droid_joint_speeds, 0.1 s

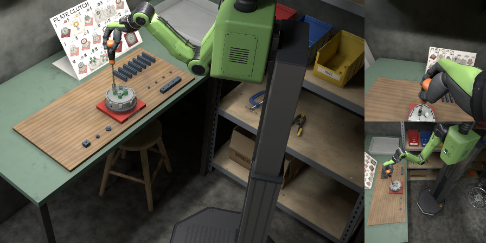R joints 17 9 119 -94 51, 557 -204 1170, 27 32 -91, 75 -66 -1, 19, tips 16 28 124, 23 56 125, 6 68 125, -11 43 56. Torso joints 928. Base. Camera -8 1325 2317, 12 -72 -69, -98 -20 4

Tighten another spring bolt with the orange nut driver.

[0.01, 0.02, -0.04, 0.04, -0.01, 0.96, -0.005, -0.047, 0.011, 0.003, 0.012, 0.008, 0.002, 0.038, 0.014, 0.000, 0.000, 0.000, 0.000, 0.000, 0.000, 0.00]
